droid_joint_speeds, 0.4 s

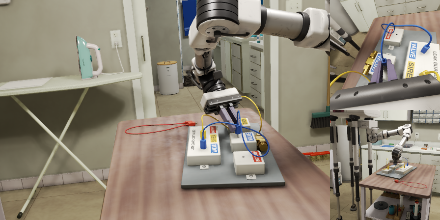R joints -14 107 116 118 64 106 -24, 517 -93 76, -24 75 -62, 95 30 0, 12. Torso joints 560. Base. Camera 762 861 420, -5 -96 -27, -99 8 -9

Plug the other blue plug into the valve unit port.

[0.02, -0.06, 0.06, -0.03, 0.06, -0.03, 0.00, 1.00, -0.001, 0.000, 0.000, 0.000]
